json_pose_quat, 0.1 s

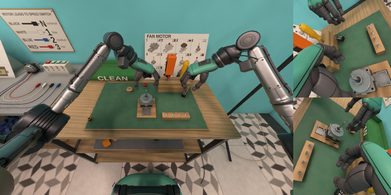R 485 -198 154, 0 0 -100, 25 97 0, 20, tips 15 29 124, 23 64 125, 6 64 125, -10 40 66, -21 39 59. L 500 2 153, 0 0 -100, -24 97 0, 72, tips 15 -3 124, 24 -90 125, 6 -90 126, -10 -40 66, -21 -39 59. Base. Head 0 39. Camera 149 0 454, 68 0 -74, 0 -100 0
{"right": {"position": [0.485, -0.198, 0.154], "rotation": [0.000, 0.127, 0.992, 0.001], "gripper": 0.020, "thumb": [0.015, 0.029, 0.124], "index": [0.023, 0.064, 0.125], "middle": [0.006, 0.064, 0.125], "ring": [-0.010, 0.040, 0.066], "little": [-0.021, 0.039, 0.059]}, "left": {"position": [0.500, 0.002, 0.153], "rotation": [0.002, 0.122, -0.992, 0.001], "gripper": 0.072, "thumb": [0.015, -0.003, 0.124], "index": [0.024, -0.090, 0.125], "middle": [0.006, -0.090, 0.126], "ring": [-0.010, -0.040, 0.066], "little": [-0.021, -0.039, 0.059]}, "base": [0.000, 0.000, 0.000], "head": [0.002, 0.682]}

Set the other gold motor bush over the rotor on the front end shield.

{"right": {"index": [0.024, 0.065, 0.126], "middle": [0.006, 0.065, 0.125], "ring": [-0.010, 0.041, 0.065]}, "left": {"position": [0.500, 0.002, 0.152], "gripper": 0.070, "thumb": [0.015, 0.006, 0.124], "index": [0.019, -0.101, 0.125], "middle": [0.005, -0.056, 0.108], "ring": [-0.010, -0.040, 0.065], "little": [-0.021, -0.040, 0.059]}}
